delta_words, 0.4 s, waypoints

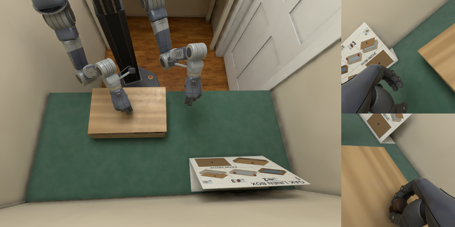R -187 813 308, -1 100 -5, 44 -4 -89, 14, tips 15 31 124, 24 60 125, 6 60 126, -10 43 56, -22 42 51. L 119 752 347, 0 100 1, -3 -1 100, 30, tips 15 -24 124, 24 -69 126, 6 -69 125, -10 -40 66, -21 -39 59. Base. Camera 1735, 5 94 33, 100 -5 0

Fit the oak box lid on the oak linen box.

R left 4 down 12 near 1 tipaway 0 close 14t500516495i498491497m500492497r500500500l500500501 L right 0 open 1t500500500i500500500m500500500r500500500l500500500 B500500500
